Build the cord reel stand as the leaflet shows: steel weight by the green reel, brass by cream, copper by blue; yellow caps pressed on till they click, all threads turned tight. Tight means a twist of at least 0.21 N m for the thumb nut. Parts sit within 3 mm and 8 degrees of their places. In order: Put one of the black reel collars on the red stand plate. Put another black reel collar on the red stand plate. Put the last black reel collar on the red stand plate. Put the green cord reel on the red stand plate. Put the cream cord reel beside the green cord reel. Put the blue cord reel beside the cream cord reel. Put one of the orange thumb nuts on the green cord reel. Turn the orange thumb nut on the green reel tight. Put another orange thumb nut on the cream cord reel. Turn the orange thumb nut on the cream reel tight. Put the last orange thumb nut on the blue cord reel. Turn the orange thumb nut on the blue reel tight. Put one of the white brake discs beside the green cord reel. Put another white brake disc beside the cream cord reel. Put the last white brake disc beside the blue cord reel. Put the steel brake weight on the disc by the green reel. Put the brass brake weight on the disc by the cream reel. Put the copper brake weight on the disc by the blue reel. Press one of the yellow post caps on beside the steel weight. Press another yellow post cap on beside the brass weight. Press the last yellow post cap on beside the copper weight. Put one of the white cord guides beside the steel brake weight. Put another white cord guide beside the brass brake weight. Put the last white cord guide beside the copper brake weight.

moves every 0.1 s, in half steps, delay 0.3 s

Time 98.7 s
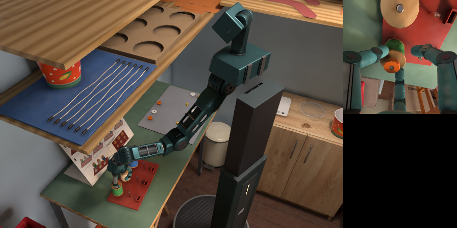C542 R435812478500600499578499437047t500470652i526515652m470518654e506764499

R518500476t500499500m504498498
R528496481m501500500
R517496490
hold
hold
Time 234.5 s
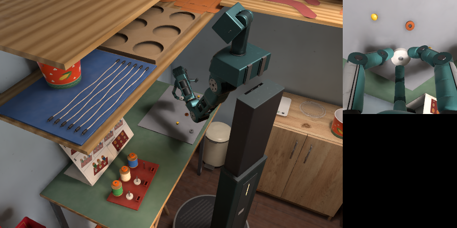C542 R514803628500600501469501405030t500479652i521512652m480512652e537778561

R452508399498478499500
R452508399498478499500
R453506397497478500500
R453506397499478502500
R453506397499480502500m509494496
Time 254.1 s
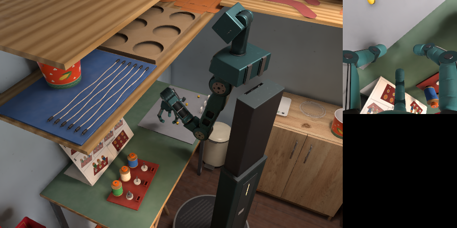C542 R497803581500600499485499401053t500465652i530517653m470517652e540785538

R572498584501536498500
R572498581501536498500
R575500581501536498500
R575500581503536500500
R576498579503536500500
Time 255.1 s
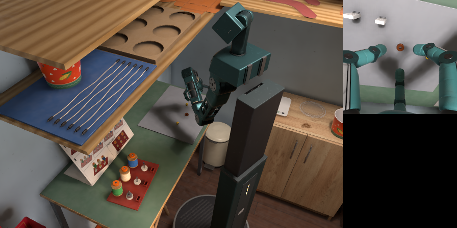C542 R536803625499600500427499432053t500465652i530517653m470517652e544780561

R577504578501534498500
R574514578501532498500
R571526576501532498500
R561546566503528500500
R549564555503522500500
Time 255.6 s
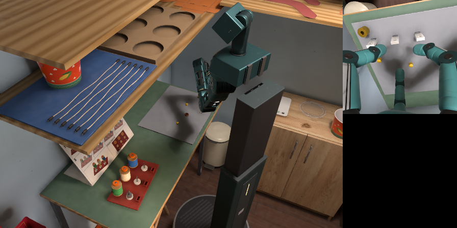C542 R557803646500600499409499459053t500465652i530517653m470517652e549771579

R530570537503514500500
R515564521503508500500
R504548508
R500530503
R499514502
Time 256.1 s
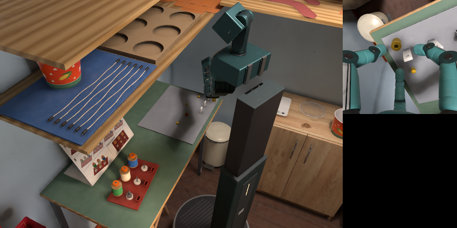C542 R572815661499600499402499479053t500465652i530517653m470517652e556759593

hold
hold
R498500499
hold
R498502499t500502500i497499500m502499500
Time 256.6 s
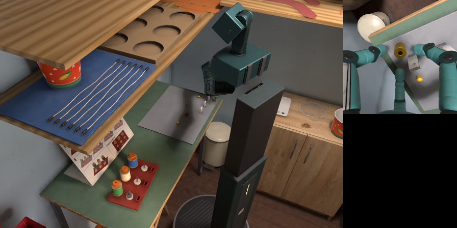C542 R573824663500600500402500482053t500465652i530517653m470517652e556757594

R498512499t500504500i496497500m504498500
R497522500
R499526502t500504500i496497500m504498500
R499524502t500504500i496497500m504498500
R500518500t500504500i496497500m504498500
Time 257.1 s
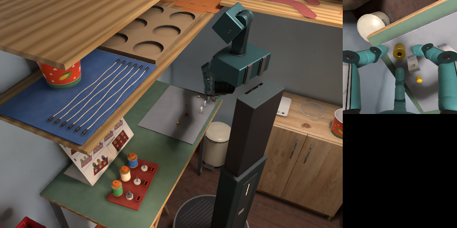C542 R573826663500600500402500482047t500468652i528516653m473516652e556758594

R500512500t500504500i495497500m504498500
Rt500504500i495497500m504498500
R500502500t500504500i495497500m504498500
Rt500504500i495497500m504498500
Rt500504500i495497500m504498500
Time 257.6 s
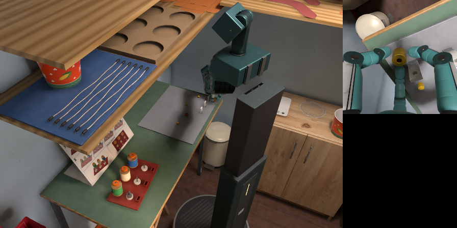C542 R572831663500600500402500482034t500474652i521512653m478513652e556755596

Rt500504500i495497500m504498500
Rt500502500i500500499m504498500
Rt500499500i498499499m501500500
Rt500505498i491495496m507496497
Rt500510495i485491492m512493493
Rt500510496i487492494m511494494
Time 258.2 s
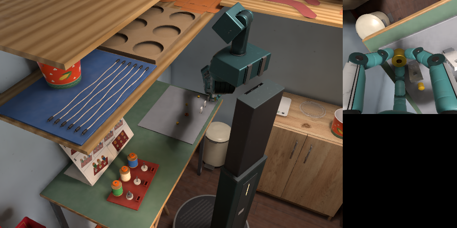C542 R572831663500600500402500482023t500479653i516509653m483510653e556755596

Rt500510496i486492493m513493493
hold
R500496500
R500484500e499484502
R500472500e499468502
R500466500e499464502
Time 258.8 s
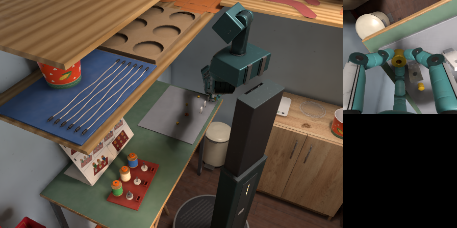C542 R572831663500600500402500482020t500480652i514508652m484509652e556755596

R501476498t500510496i486492492m514492493e500478500
Rt500512495i484491491m516491491
Rt500513494i482490489m517490490
Rt500514494i481489489m518489489
hold
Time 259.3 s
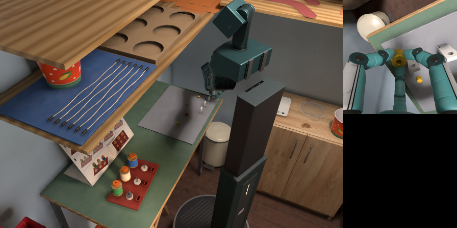C542 R572825663500600500402500482020t500480652i514508652m484509652e556749596

hold
R496480495
R491458489500498500500
R479448470500494500500
R468448452500490500500
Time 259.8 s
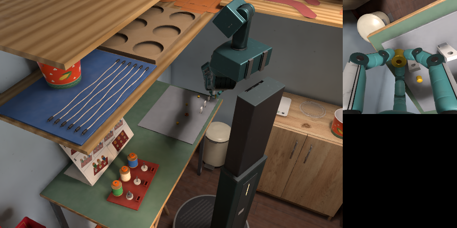C542 R573825663500600500402500482019t500481652i514508652m484509652e556749596

R456456434498486499500
R447466420498484499500
R438478411500480500500
R437488410499478502500
R438494408497478500500
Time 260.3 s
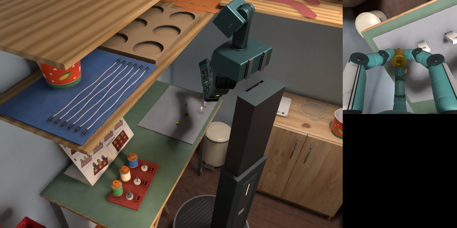C542 R566813654500600501403500475019t500481652i514508652m484509652e553762583

R438500408497478500500
R438502408497476500500
R438502408498474499500
R438500408500472500500
R438502408499470502500
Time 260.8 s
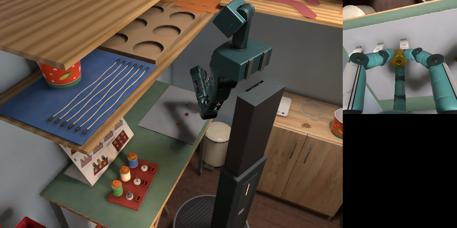C542 R550809630500600501410500457019t500481652i514508652m484509652e548774562

R438502408497468500500
R438502408497466500500
R438500411499466502500
R440502412499464502500
R442502416499464502500
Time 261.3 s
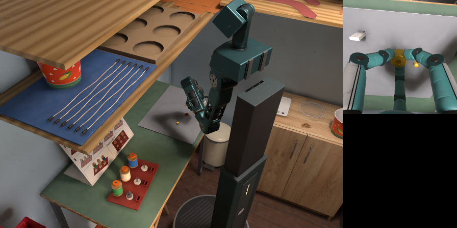C542 R533809606501600501424501435019t500481652i514508652m484509652e549780542

R445502419497462500500
R446502421497462500500
R448502425499462502500
R447500427499464502500
R447500427499464502500
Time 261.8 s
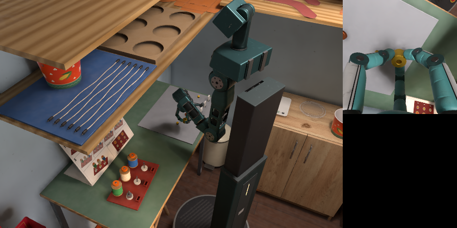C542 R518810582501600501449501414019t500481652i514508652m484509652e555781530

R448502425497462500500i482490489m518489489
R448502425497462500500
R446502421499462502500
R444502417499464502500
R439500414497464500500
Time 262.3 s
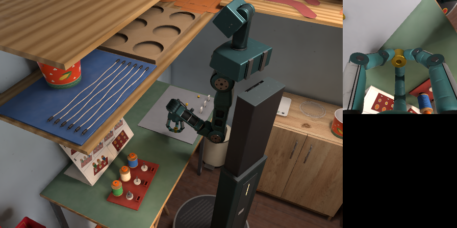C542 R506810565500600501478501403019t500481652i514508652m484509652e558781529

R437500410497466500500
R435502409497468500500
R435502409499472502500
R435500406499476502500
R435500406497478500500
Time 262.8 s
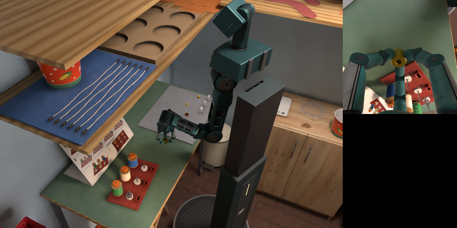C542 R489810541500600501514501401019t500481652i514508652m484509652e551781529

R436500407497482500500
R438500408499486502500
R437502410499488502500
R440504412500490500500
R446506421500494500500
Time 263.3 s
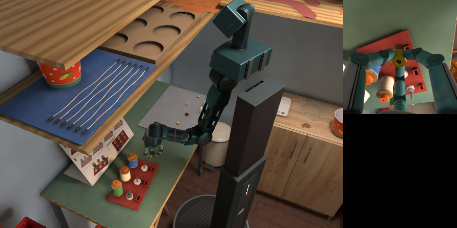C542 R473810516500600500535500407019t500481652i514508652m484509652e535778522

R456506434499496502500
R470508453
R481510472497498500500t500514493i482491490m518488489
R492506487
hold
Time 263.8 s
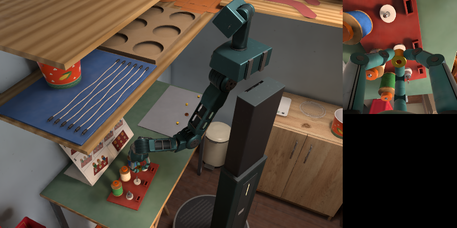C542 R459812496500600501542501409019t500481652i514508652m484509652e521771509

R500500500
hold
hold
R500506503
R500518503i482491490m518488489
R500526503i482491490m518488489
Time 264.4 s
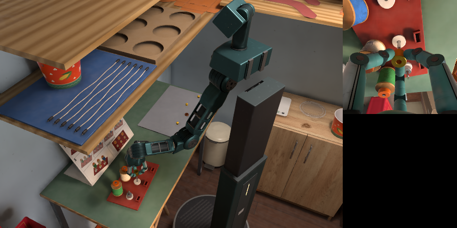C542 R455813490500600500543500410019t500481652i514508652m484509652e518769507

R500528500i482491490m518488489
R500522500i482491490m518488489
R500516500i482491490m518488489
R500508500i482491490m518488489
Ri482491490m518488489
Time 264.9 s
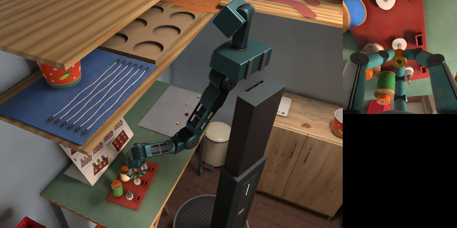C542 R455818491500600500543500410019t500481652i514508652m484509652e519769508

R500500500i482491490m518488489
Ri482491490m518488489
Ri482491490m518488489
R500502500i482491490m518488489
R500512500i482491490m518488489
R500524500i482491490m518488489
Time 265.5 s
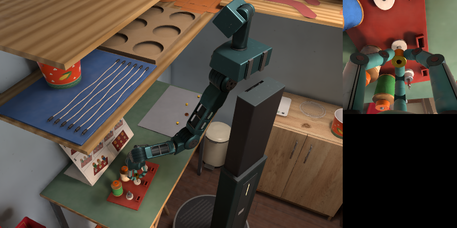C542 R455821491500600500543500410019t500481652i514508652m484509652e519769508

R500530500i482491490m518488489
R500528500i482491490m518488489
R502520501i482492490m518488489
R502514501i482492490m518488489
Ri482492490m518488489
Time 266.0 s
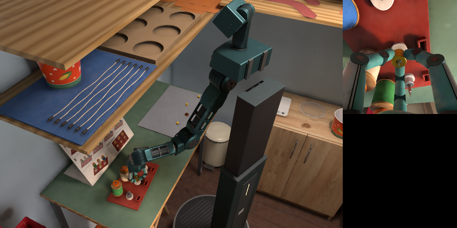C542 R455826491500600500543500410019t500481652i514508652m484509652e519770508

Ri482492490m518488489
R500502500i482492490m518488489
Ri482492490m518488489
Rt500510496i487494494m513492493
Rt500503499i496498498m504497498
R500500500t500499500i501500500m499500500
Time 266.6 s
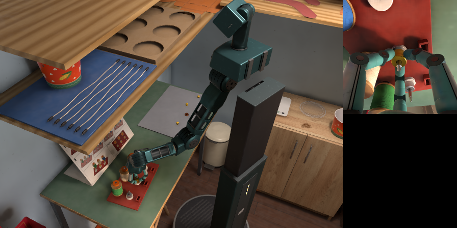C542 R455828491500600500543500410019t500481652i514508652m484509652e519770508

Rt500499500i501501500m499501500
Rt500498500i501501500m499501500
Rt500498500i502501500m498501500
Rt500495500i505503500m496502500
Rt500496500i506503500
Rt500498500
R500492500t500499500i503502500m498501500
R500468500
R499438502
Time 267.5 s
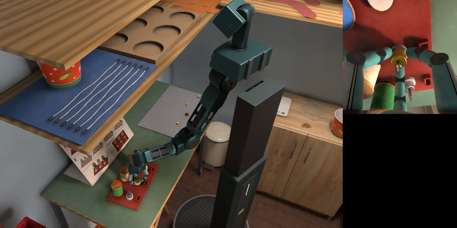C542 R455828491500600500543500410031t500475652i520511653m479512652e519770508

R498412506
R497402518500502500500
R488416543500504500500
R480444572501506498500
R478478595501508498500
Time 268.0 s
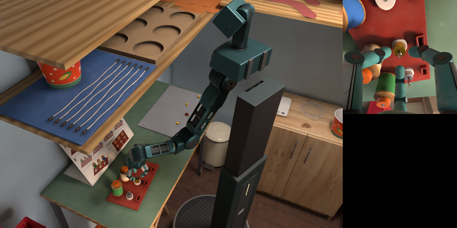C542 R455816491500600500543500410036t500474652i523513653m478513652e519769508

R480502606500508500500
R487512611500508500500
R491512612502508501500
R498510612502508501500
R504510611500506500500
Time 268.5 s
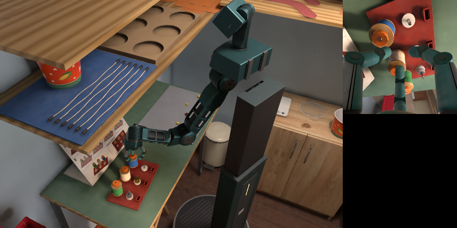C542 R450804511500600500538500408036t500474652i523513653m477513652e516769515

R511508611500506500500
R518510612503506500500
R525508609502506501500
R530508605502506501500
R537508606
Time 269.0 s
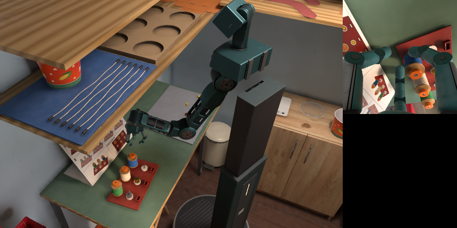C542 R450807538500600499533499405036t500474652i523513653m477513652e518772528

R541508604502504501500
R548508601500506500500
R553506597501506498500
R561508593503506500500
R565508591502506501500
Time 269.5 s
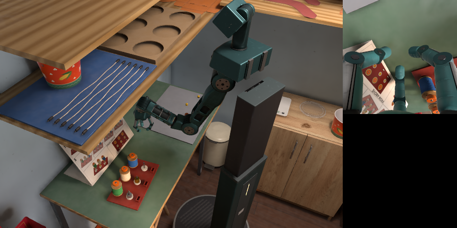C542 R459809569500600499528500404036t500474652i523513653m477513652e524774538

R570506587502506501500
R576508582
R580508577501506498500
R583508572501506498500
R587508568500506500500
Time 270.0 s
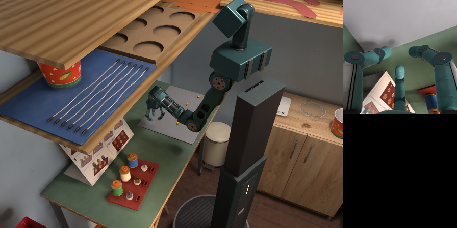C542 R475811595499600500522500402036t500474652i523513653m477513652e532776545

R593510562500506500500
R595512556503508500500
R599512551503508500500
R598518546501508498500
R589528537501508498500
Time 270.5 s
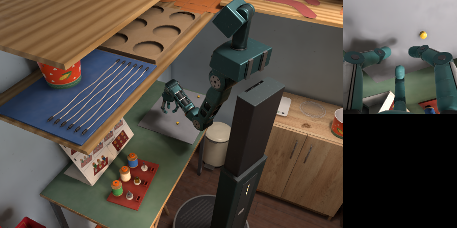C542 R498814614499600499517499401036t500474652i523513653m477513652e541777548

R564544524
R537552514500504500500
R514544505
R504528501
R500514500
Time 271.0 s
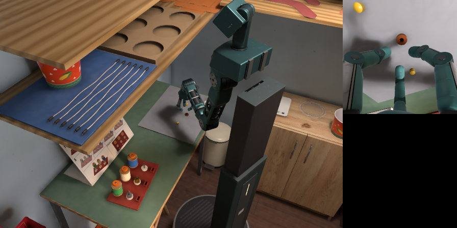C542 R522821625500600500511500401036t500474652i523513653m477513652e549779548

hold
hold
hold
hold
hold
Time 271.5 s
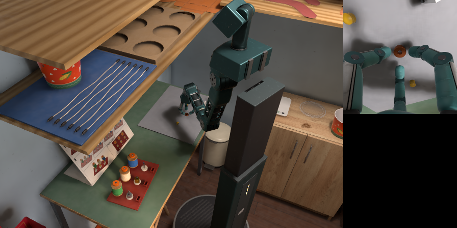C542 R524828625500600500510500400036t500474652i523513653m477513652e549779547

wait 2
R500512500
R500524500
R500526500
R500520500
hold
R500504500
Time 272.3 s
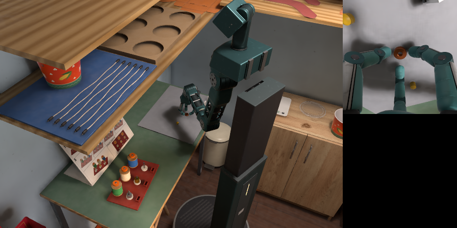C542 R524830625500600500510500400036t500474652i523513653m477513652e549779547

hold
hold
Rt500505500i496498500m504498500
hold
Rm504498500
Rt500505500i496498500m504498500
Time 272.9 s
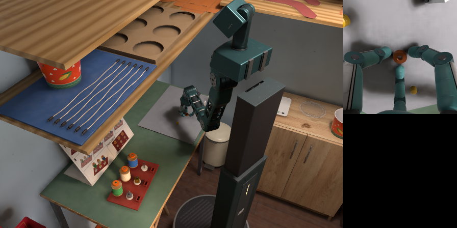C542 R524832625500600500510500400035t500474652i522513652m477513652e550779546

Ri496498500m504498500
Rt500504500i496498500m504498500
Rt500499500i500500501m502499500
Rt500503499i496498498m504498498
Rt500507497i492495496m508495496
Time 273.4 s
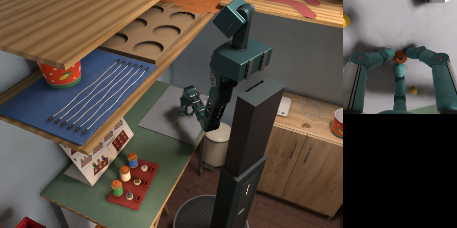C542 R524832625500600500510500400025t500480652i518511652m482510652e550779547

Rt500509496i490494495m509495495
Rt500507497
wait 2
R495486489500498500500
R488470476
R471462452500496500500
R459466426500494500500
R451472411500492500500
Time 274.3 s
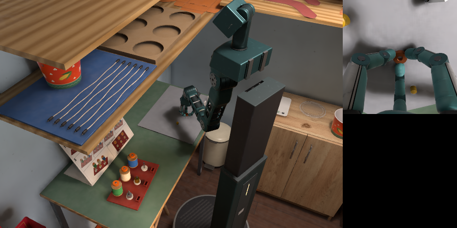C542 R524832625500600500510500401020t500482652i517510652m484509652e550779546

R449478407500492500500
R447482405498492499500
R447486405497490500500
R447488405497490500500
R449488404499492502500
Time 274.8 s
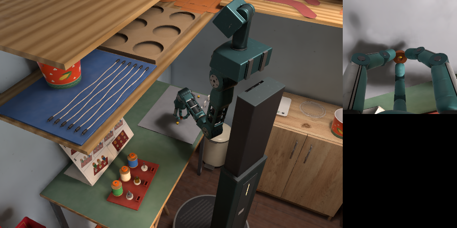C542 R513823605500600501516501401020t500482652i517510652m484509652e552781535

R447488403500492500500
R446488404498492499500
R446488404497492500500
R445488406497492500500
R445490406497490500500
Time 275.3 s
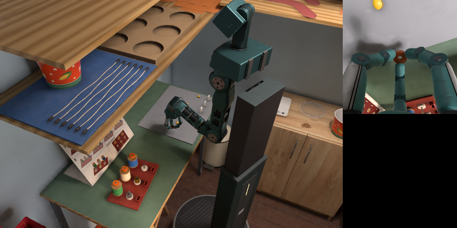C542 R499820580500600501524501403020t500482652i517510652m484509652e557781529

R446490404497490500500
R445488401497492500500
R444488403497492500500
R446488404500490500500
R446490404500490500500
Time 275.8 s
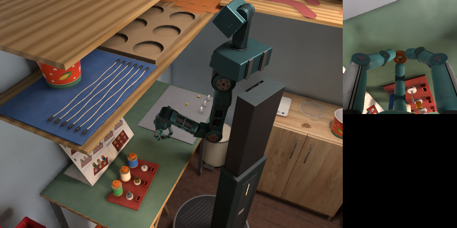C542 R485817554500600501532501405020t500482652i517510652m484509652e552781530

R446492404497492500500
R448492408497492500500
R456496421497492500500
R466500438
R478504459498496499500
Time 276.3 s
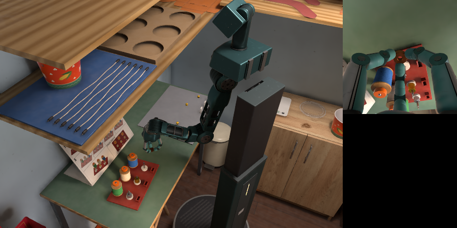C542 R470814529500600501539501408020t500482652i517510652m484509652e538779526

R488506476
R494504491
R497502498499500502500
R500500500
hold
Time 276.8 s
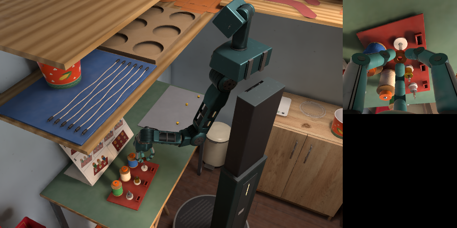C542 R462814514500600500543500410020t500482652i517510652m484509652e529776520

R502502501
R503512500
R503520500
R501524498
R500524500
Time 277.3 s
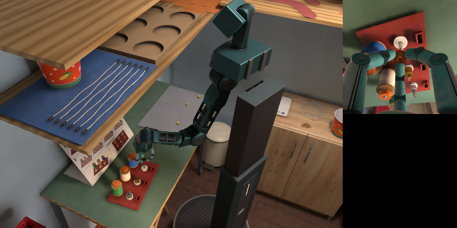C542 R462815513500600500543500410020t500482652i517510652m484509652e529776520

R500520500
R500514500
hold
R502502501
hold
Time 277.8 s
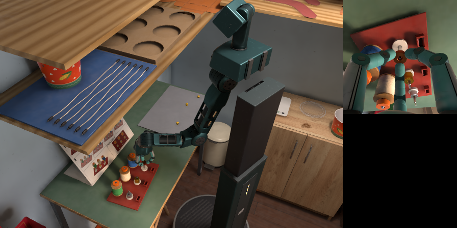C542 R462821513500600500543500410020t500482652i517510652m484509652e531776520

hold
R500514500
R500526500
R500532500
R500530500
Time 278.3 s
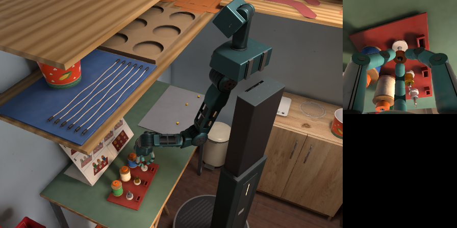C542 R462821513500600500543500410020t500482652i516510652m484509652e531777520

R500522500
R500514500t500507497i492494496m508494496
R502508501i492494496m508494496
Ri492494496m508494496
R500500500i492494496m508494496
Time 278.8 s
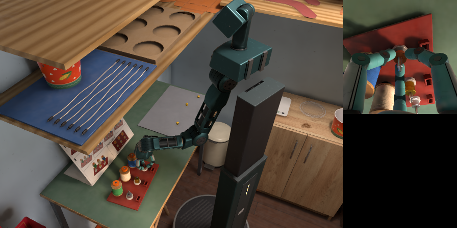C542 R462829513500600500543500410020t500482652i517510652m484509652e532777520

Ri492494496m508494496
Rt500505498i494496497m506495497
Rt500502499i498499499m502498499
R500498500t500499500i501500500m499500500
Rt500499500i501501500m499501500
Rt500498500i501501500m498501500
Rt500498500i502501500m498501500
Rt500496500i503502500m497502500
Rt500496500
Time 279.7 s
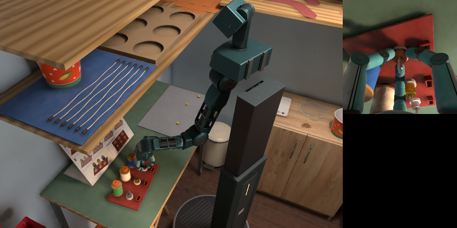C542 R462830513500600500543500410025t500480652i518511652m482511652e532777521

Rm498501500
R500496500t500497500i502501500m498501500
R500472500t500496500i503502500m497502500
R500444503
R501420508
R504406518
